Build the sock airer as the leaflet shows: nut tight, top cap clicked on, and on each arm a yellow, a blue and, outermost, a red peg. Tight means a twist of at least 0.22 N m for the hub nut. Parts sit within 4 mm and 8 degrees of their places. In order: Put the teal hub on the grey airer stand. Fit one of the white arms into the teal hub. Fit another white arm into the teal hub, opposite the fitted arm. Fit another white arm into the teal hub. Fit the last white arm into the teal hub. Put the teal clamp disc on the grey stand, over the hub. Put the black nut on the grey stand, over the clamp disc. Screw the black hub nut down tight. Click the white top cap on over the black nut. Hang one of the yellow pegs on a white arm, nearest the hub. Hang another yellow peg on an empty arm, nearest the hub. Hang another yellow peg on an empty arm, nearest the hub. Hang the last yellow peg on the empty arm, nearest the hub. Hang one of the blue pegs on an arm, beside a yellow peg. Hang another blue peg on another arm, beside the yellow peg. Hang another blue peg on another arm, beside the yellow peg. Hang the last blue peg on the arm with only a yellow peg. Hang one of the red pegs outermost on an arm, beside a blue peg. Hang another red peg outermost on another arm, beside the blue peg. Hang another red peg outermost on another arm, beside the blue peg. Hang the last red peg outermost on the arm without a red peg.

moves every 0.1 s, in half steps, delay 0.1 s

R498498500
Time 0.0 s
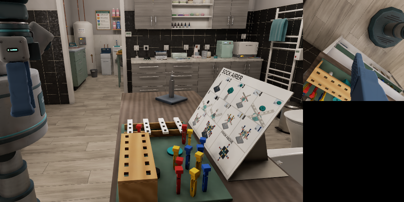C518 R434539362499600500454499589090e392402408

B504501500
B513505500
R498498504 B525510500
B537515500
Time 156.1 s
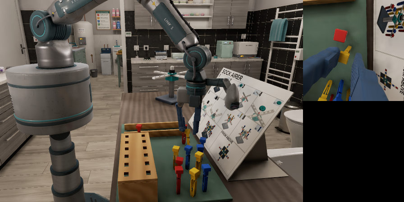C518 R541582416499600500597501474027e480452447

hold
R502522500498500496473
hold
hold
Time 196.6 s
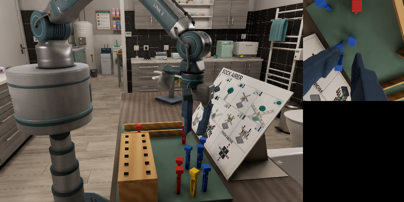C518 R533571388499600501423499564027e471453433

R489518384498524498500
R490514402498520498500
R491508430498516498500
R496502460498510500500
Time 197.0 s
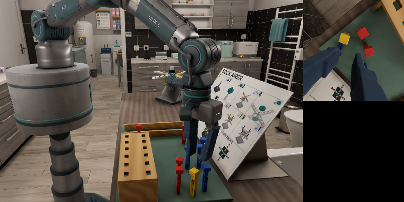C518 R531575366499600501435498576027e469469423

R497498484
hold
hold
hold
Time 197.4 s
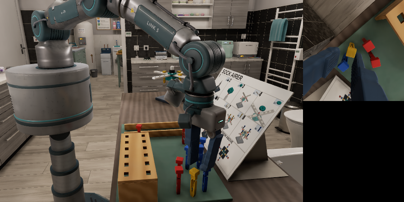C518 R531576362499600501437499578027e468472422

hold
R498498504
R498496506
hold
R496496502
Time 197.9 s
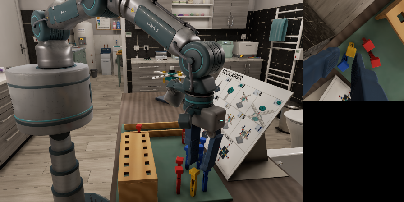C518 R531576363499600501437499578027e469471422

hold
hold
R496514502
R494530502
R494538502
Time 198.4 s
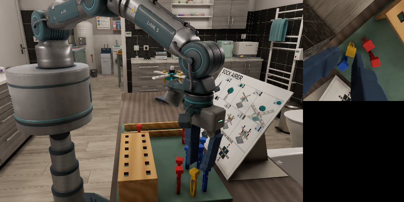C518 R531578363499600501437499578027e469474422

R496532502
R496522502
R496510502
R496500502498500498500
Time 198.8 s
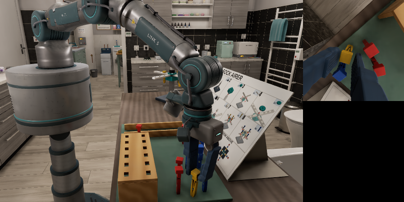C518 R531585363499600501437499578027e469477421

R496498502
hold
hold
hold
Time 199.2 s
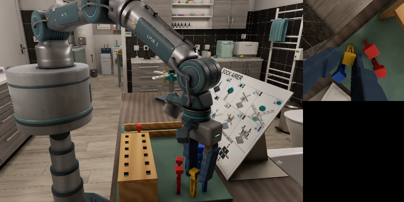C518 R531585363500600500437500578027e469477421

R496496502500500500473
hold
hold
hold
hold
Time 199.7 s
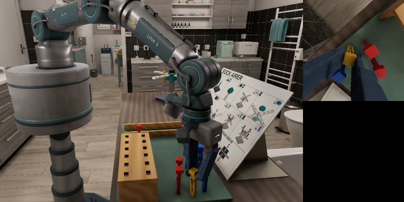C518 R531585363500600500437500578018e469477421

hold
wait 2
R498492502
R498482502
R496470502
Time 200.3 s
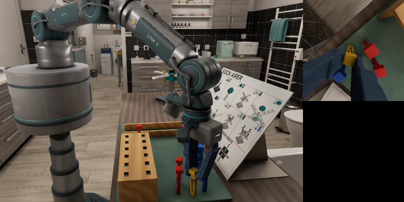C518 R531584363500600500437500578018e469476422

R496460502
R496458500
R496462500
R496476502
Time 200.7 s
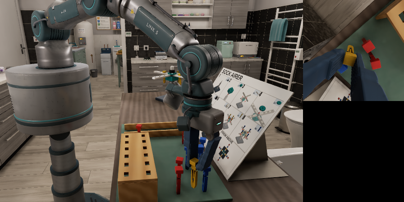C518 R531576363500600500437500578018e468470422

hold
hold
hold
R495486520500496500500
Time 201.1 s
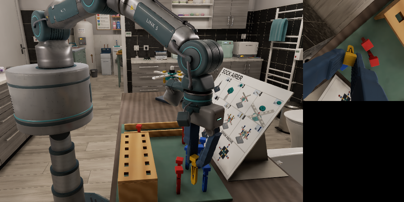C518 R531575363499600500437500578018e468469422

R494476542500490500500
R495460570500484500500
R492452592500478500500
R493444606500476500500
